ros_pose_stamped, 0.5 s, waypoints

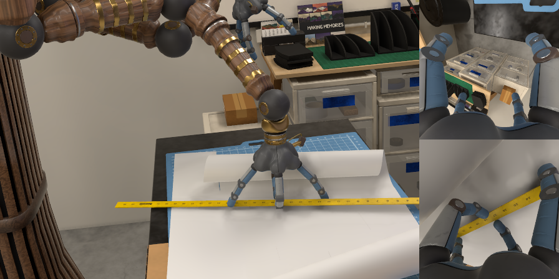R 705 -269 18, -2 0 -100, -7 -100 0, 23, tips 0 -15 163, 128 0 170, 0 28 164, -129 1 170. L 780 382 325, 43 8 -90, -55 -76 -34, 195, tips 0 110 179, 110 0 179, 0 -110 179, -110 0 179. Camera 514 -1871 854, 1 93 -37, 99 -5 -9
right_pose: {position: {x: 0.7049, y: -0.2691, z: 0.0179}, orientation: {x: -0.999, y: 0.033, z: 0.010, w: 0.002}}
right_gripper: {position: 0.0232}
right_thumb: {thumb_x: 0.0000, thumb_y: -0.0145, thumb_z: 0.1631}
right_index: {index_x: 0.1279, index_y: -0.0001, index_z: 0.1703}
right_middle: {middle_x: 0.0003, middle_y: 0.0283, middle_z: 0.1639}
right_ring: {ring_x: -0.1286, ring_y: 0.0006, ring_z: 0.1704}
left_pose: {position: {x: 0.7802, y: 0.3820, z: 0.3247}, orientation: {x: -0.918, y: 0.327, z: -0.194, w: 0.115}}
left_gripper: {position: 0.1954}
left_thumb: {thumb_x: 0.0000, thumb_y: 0.1097, thumb_z: 0.1789}
left_index: {index_x: 0.1097, index_y: 0.0000, index_z: 0.1789}
left_middle: {middle_x: 0.0000, middle_y: -0.1098, middle_z: 0.1788}
left_ring: {ring_x: -0.1098, ring_y: 0.0000, ring_z: 0.1788}

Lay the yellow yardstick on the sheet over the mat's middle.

right_pose: {position: {x: 0.7348, y: -0.2714, z: 0.0182}, orientation: {x: -1.000, y: -0.010, z: 0.006, w: 0.002}}
right_gripper: {position: 0.0081}
right_thumb: {thumb_x: 0.0000, thumb_y: -0.0110, thumb_z: 0.1607}
right_index: {index_x: 0.1280, index_y: -0.0001, index_z: 0.1703}
right_middle: {middle_x: 0.0002, middle_y: 0.0227, middle_z: 0.1608}
right_ring: {ring_x: -0.1281, ring_y: 0.0003, ring_z: 0.1709}
left_pose: {position: {x: 0.7796, y: 0.3821, z: 0.3247}, orientation: {x: -0.918, y: 0.327, z: -0.194, w: 0.115}}
